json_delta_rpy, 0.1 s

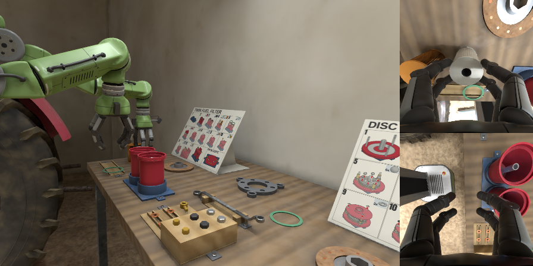R 414 -28 974, 0 22 -98, 100 -1 0, 39, tips 18 -27 147, 18 27 146, -18 28 146, -18 -28 146. L 616 260 888, 0 0 -100, 0 -100 0, 51, tips 19 33 146, 18 -34 147, -18 -34 147, -18 33 146. Base. Camera 245 -764 1109, 55 83 -14, 84 -55 2

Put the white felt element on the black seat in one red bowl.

{"left": {"position": {"x": 0.1, "y": 0.1, "z": 6.8}, "grip": 0.29}}
